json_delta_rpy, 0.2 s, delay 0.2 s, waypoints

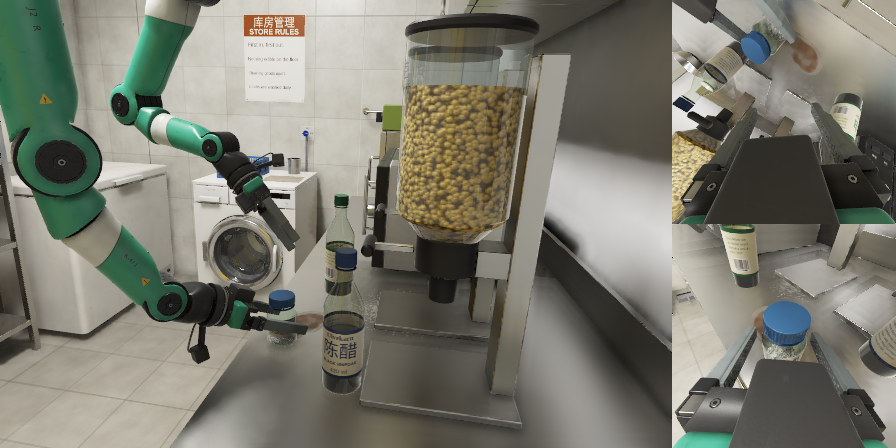R 225 56 41, 59 68 -44, 75 -66 0, 80. L 207 146 166, 67 -18 -72, -32 81 -50, 80. Base. Camera 431 -634 431, -16 95 -27, 98 18 3

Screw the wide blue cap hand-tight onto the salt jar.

{"right": {"position": {"x": -24.2, "y": -34.8, "z": 40.0}, "rotation": {"roll": -0.4, "pitch": -0.2, "yaw": 0.2}}, "left": {"position": {"x": 0.3, "y": -0.8, "z": 0.0}, "rotation": {"roll": 0.1, "pitch": 0.3, "yaw": -0.2}}, "base": {"forward": 0.1, "left": 0.2, "turn_left": 0.0}}
